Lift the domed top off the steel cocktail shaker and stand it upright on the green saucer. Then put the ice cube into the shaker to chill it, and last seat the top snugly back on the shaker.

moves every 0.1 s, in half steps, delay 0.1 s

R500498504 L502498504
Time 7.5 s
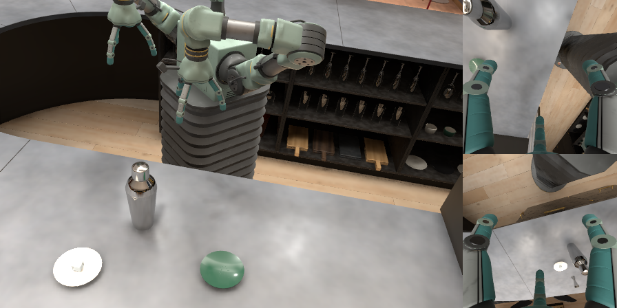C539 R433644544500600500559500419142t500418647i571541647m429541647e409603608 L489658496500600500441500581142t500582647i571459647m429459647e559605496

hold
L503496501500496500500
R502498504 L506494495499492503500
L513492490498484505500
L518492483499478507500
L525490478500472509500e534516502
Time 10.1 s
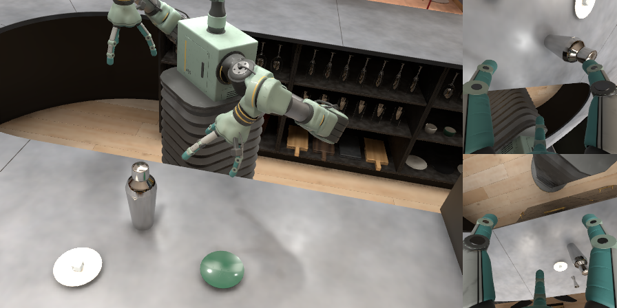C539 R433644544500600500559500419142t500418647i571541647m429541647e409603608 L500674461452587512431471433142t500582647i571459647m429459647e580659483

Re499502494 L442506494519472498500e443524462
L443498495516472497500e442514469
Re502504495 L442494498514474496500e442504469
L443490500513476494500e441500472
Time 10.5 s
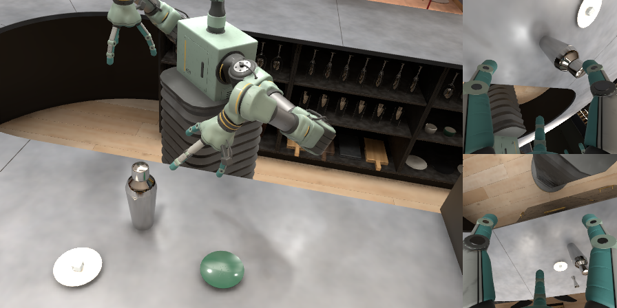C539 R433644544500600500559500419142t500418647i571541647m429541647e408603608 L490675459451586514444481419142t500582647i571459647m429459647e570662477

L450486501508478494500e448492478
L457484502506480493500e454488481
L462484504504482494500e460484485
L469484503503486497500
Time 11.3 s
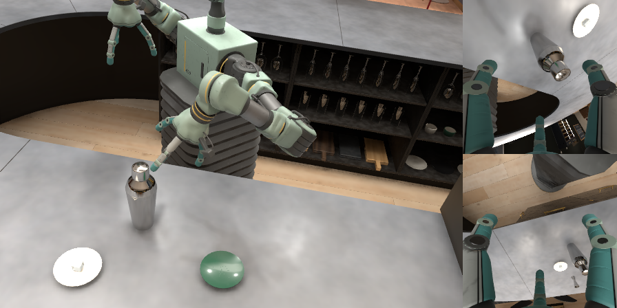C539 R433644544500600500559500419142t500418647i571541647m429541647e409603608 L476671458454588510461490408142t500582647i571459647m429459647e558659471

hold
hold
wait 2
L501496506
L502494508
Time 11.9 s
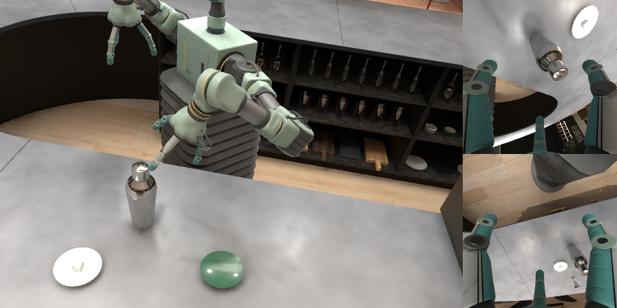C539 R433644544500600500559500419142t500418647i571541647m429541647e409603608 L476671458455589510462491408142t500582647i571459647m429459647e557659471

hold
hold
hold
R504504500500500496500t500505500i496498500m504498500 L499498503499500498500t500495500i495503500m505503500
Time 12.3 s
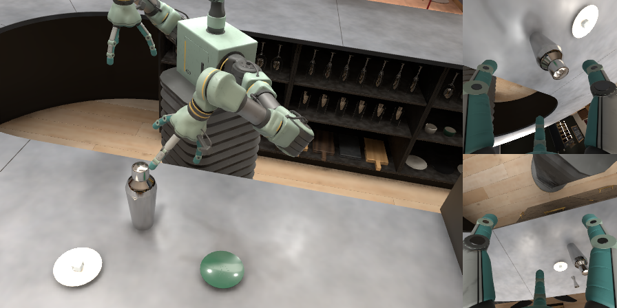C539 R433644544500600500559500419142t500418647i571541647m429541647e409603608 L476670459455589510462491408142t500582647i571459647m429459647e557659471

R508512494499500489500 L495498503498500496500t500488500i489506500m511506500
R512528483498498481500i496498500m504498500 L490498502498500492500t500488500i490506500m510506500
R514542474498498472500t500504501i494497502m506497502 L486498502498500490500t500490500i491505500m509505500
R518556463498498466500t500521504i473484504m527484504 L482500499497500488500t500494500i490506500m509506500
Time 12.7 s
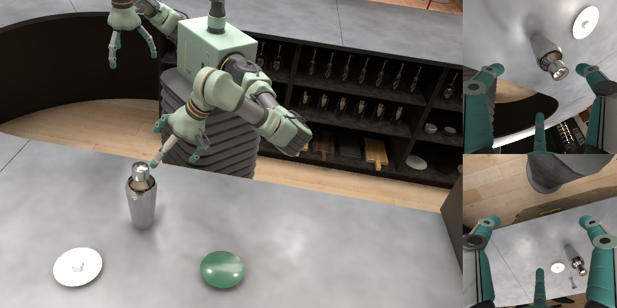C539 R435648541509600500559494420136t500424647i566538647m434538647e405608605 L474671459458590509462491408122t500569647i560466647m440466647e554658470

R522562457497500460500t500505502i492495502m508495502 L481502498496500486500t500495500i490506500m510506500
R527564454497502455500t500518502i475486501m525485501 L481500498497500484500t500495500i491506500m510505500
R530560455496504453500t500489497i515508496m485508496 L482500499497500484500t500494500i490506500m510505500
R532556455497506455500i515509496m485509496 L480500500497500484500t500493500i490506500m510506500
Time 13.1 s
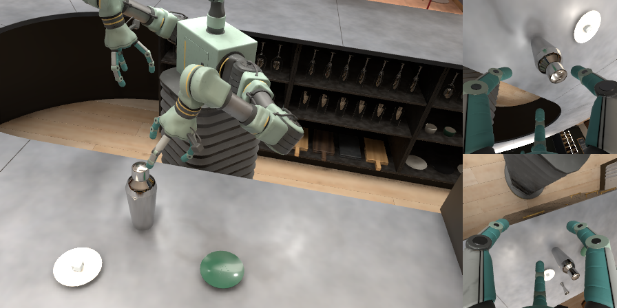C539 R440659532535594498555478419096t500438650i546527650m454527651e398624598 L471672458466594508461493408100t500562647i548472647m452472647e548655469

R529552454497510455500 L480500500495500485500t500492500i490505500m510506500
R528550452497512455500 L479500498494500483500t500491500i491505500m509505500
R525548453495516456500 L479500498494500483500t500491500i496502500m504502500
R522544452496518458500 L479500498497500484500t500491500i497502500m503502500
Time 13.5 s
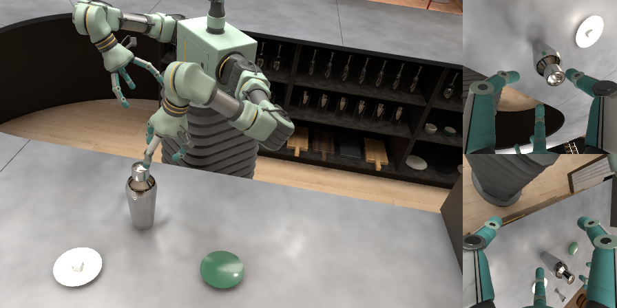C539 R445667524556583495544465417133t500425647i564537647m436537647e395637593 L468672457475597505460495408079t500553647i539478647m461478647e542652468

R520540453499518459500 L479500498497500484500t500490500
R519538450499520459500 L479500498497500484500t500490498i484509496m516509496
R516538449500522461500 L480502500495500485500t500498500i499500500m501501500
R512536448500526461500 L482502499495500485500t500499500i502499500m498499500
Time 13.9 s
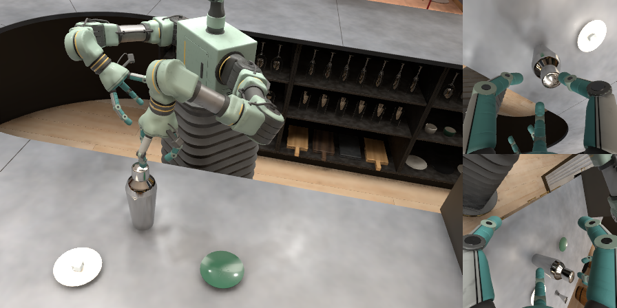C539 R449675513576564485521455413134t500425647i565538647m435538647e393658589 L464673456486599503460497408057t500541646i529483645m471483645e534647468

R508536450500526462500 L482500499496500486500
R505536449503528463500 L482500499497500488500
R501538449504528465500 L485502500498500490500e467478504
R496540449504530465500 L485502500497500493500e471480504
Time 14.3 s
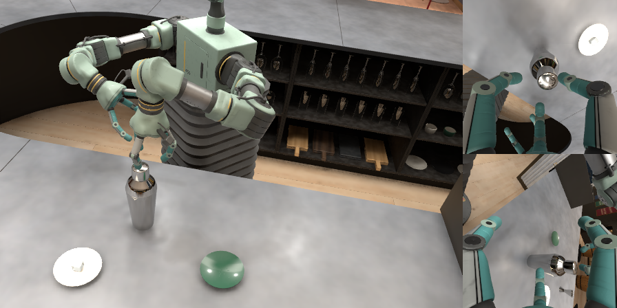C539 R450681503585546473496455411134t500425647i565538647m435538647e394673587 L461674455494600502460499408067t500542647i536479646m464479646e528644469

R492540449507530466500 L487502500497500495500e476482505
R488544450507532468500 L487502501497500495500
R486546451509532467500 L489502501499500494500
R485548452510534469500 L489502501
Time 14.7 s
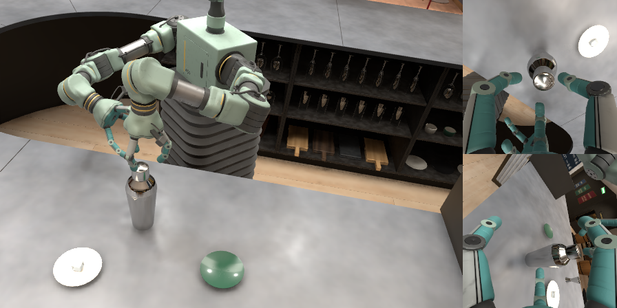C539 R448689493586530459471463412134t500425647i565538647m435538647e397686587 L459675454498600500460499408067t500542647i536479646m464479646e525641470

R483546453511534471500 L490502502498500496500
R481550454513534472500 L492502502498500496500
R480550456513534472500
R485544458512532474500e514526498
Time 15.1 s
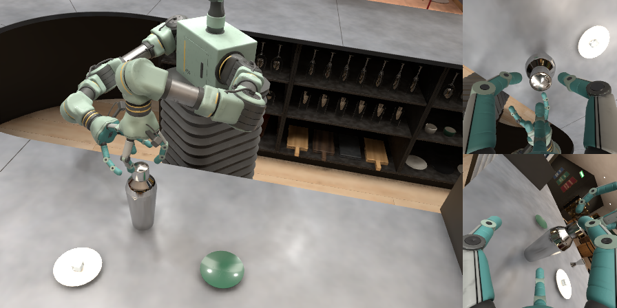C539 R445698483580519444448477418134t500425647i565538647m435538647e401696587 L457676453500600500460500408067t500542647i536479646m464479646e522640470

R489536461514530478500e498490496 L500496504
R491534462515530480500e488464492
R489538461517532479500e491462491
R492544459517532479500e505476482
